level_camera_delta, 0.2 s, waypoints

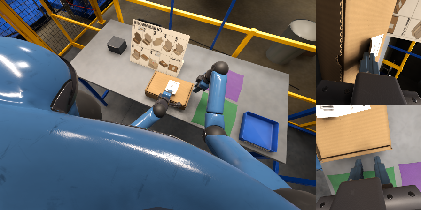R 249 692 416, -22 97 10, 41 0 91, 27. L 79 715 403, 33 52 79, 21 -85 47, 0. Base. Camera 813, 0 92 40, 100 0 0

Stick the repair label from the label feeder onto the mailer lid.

R499500500 L500500500500500500501 B500500500
